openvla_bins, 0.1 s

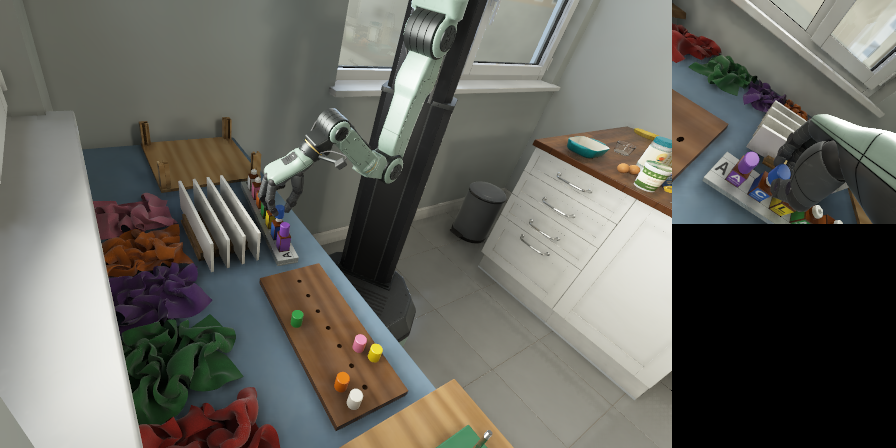R -152 -44 1023, -20 80 56, -89 10 -45, 15, tips 20 38 148, 31 73 150, 8 72 149, -14 52 67. Base. Camera 709, 17 -79 -58

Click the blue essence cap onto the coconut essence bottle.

128 130 129 128 128 128 2 128 127 129 128 128 128 128 128 128 128 128 128 128 128 128
